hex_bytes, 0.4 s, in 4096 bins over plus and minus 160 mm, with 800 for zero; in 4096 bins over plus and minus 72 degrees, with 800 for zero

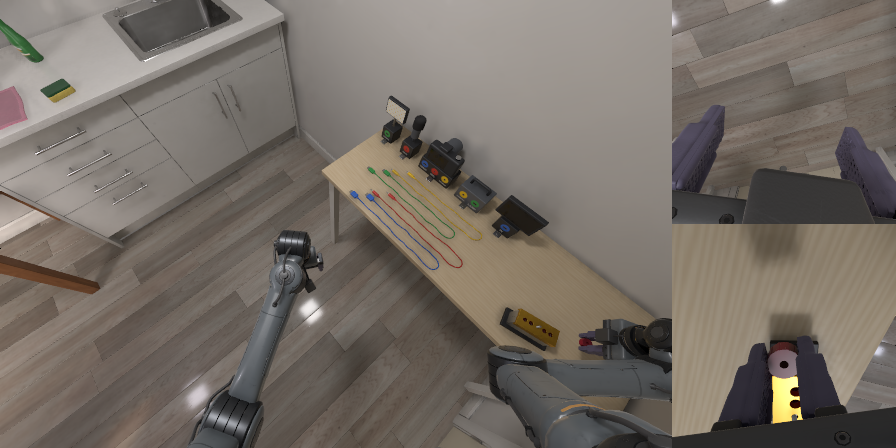R 673 771 16, 1 100 0, -39 1 -92, 23. L -100 793 225, 0 100 0, 98 0 22, 94. Base. Camera 878, 0 90 43, 100 0 0

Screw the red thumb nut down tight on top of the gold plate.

4B97A88048078063B8FFE800800800800800800000800800800
